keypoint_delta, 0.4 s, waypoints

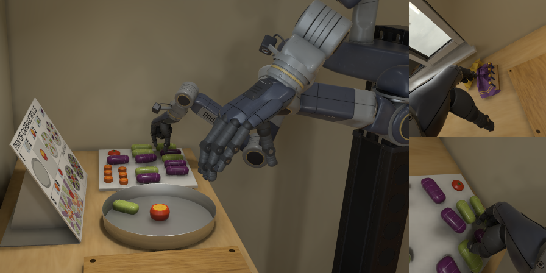R -122 607 1661, 0 100 0, -66 0 75, 25, tips 15 19 124, 15 75 126, 6 43 75, -10 41 66, -21 39 60. L 70 288 725, 0 100 0, 91 0 42, 96, tips 15 12 123, 21 -106 124, 4 -106 125, -13 -107 122, -28 -104 102. Base. Camera 675, 2 32 95, 100 -5 0

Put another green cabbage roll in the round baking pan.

R512505577480499496523499508t500500500i500499500m500500500l500500500 L500500500500501499500500499 B500500500
